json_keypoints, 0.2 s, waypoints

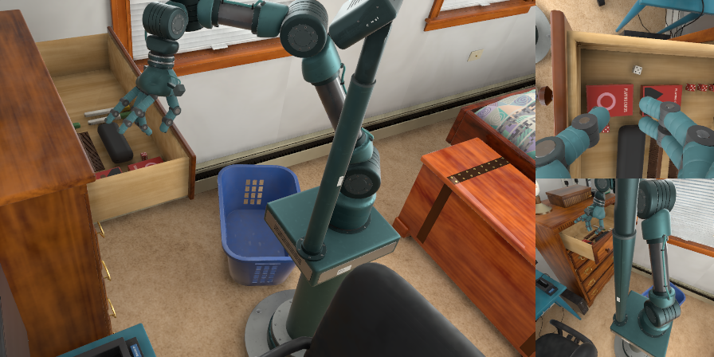R 218 529 1141, -27 21 -94, -7 97 24, 27, tips 0 -24 145, 35 102 130, 12 21 147, -12 21 147, -35 102 130. Camera -702 860 1914, 58 -44 -68, -49 -86 13
{"arm": {"points": [250.6, 502.8, 1253.3, 219.5, 505.8, 1135.1, 216.1, 551.5, 1146.5], "thumb": [0.0, -24.1, 144.6], "index": [34.5, 101.9, 129.5], "middle": [11.5, 21.4, 146.8], "ring": [-11.5, 21.4, 146.8], "little": [-34.5, 101.9, 129.5]}}

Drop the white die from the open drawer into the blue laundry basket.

{"arm": {"points": [242.4, 541.3, 1218.0, 206.4, 542.9, 1101.1, 208.3, 588.6, 1110.5], "thumb": [0.0, -23.6, 144.5], "index": [34.5, 101.9, 129.2], "middle": [11.5, 21.9, 146.3], "ring": [-11.5, 21.9, 146.3], "little": [-34.5, 101.9, 129.2]}}
